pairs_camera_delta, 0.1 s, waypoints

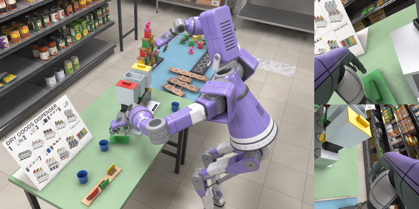R 13 -345 1912, -20 50 84, -88 28 -38, 38, tips 15 10 125, 15 83 126, 6 44 74, -10 40 66. L -221 167 1673, -3 77 63, 100 6 -3, 46, tips 15 -5 124, 15 -88 125, 7 -44 74, -10 -40 66. Base. Camera 1248, 3 -78 -63

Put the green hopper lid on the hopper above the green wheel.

R: position x=+0 y=+0 z=+0 rotation rx=-0.2 ry=-0.2 rz=-0.4 grip=+1 thumb thumb_x=-1 thumb_y=+0 thumb_z=+0 index index_x=+0 index_y=+0 index_z=+0 middle middle_x=+0 middle_y=+0 middle_z=+0 ring ring_x=+0 ring_y=+0 ring_z=-1 | L: position x=+0 y=+13 z=+10 grip=-6 thumb thumb_x=+0 thumb_y=-5 thumb_z=+0 index index_x=+0 index_y=+6 index_z=+0 middle middle_x=+0 middle_y=+0 middle_z=+0 ring ring_x=+0 ring_y=-1 ring_z=-1 | base forward=-1 left=+0 turn_left=+0.0
